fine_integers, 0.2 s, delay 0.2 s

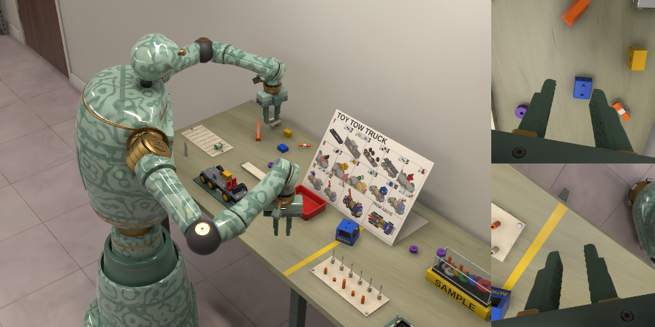R 452 -365 154, 1 0 -100, -98 18 -1, 24. L 539 301 130, -1 0 -100, 93 37 -1, 36. Base. Camera 149 -1742 1410, 11 80 -58, 99 -14 0
45219,-36493,15370,-20118,24097,-114,2375,53924,30061,12990,-17641,-25952,102,3600,0,0,0

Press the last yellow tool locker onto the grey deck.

45212,-36491,15372,-20118,24099,-110,2375,60345,36189,9110,-15582,-27284,-11,3600,5,-9,-2
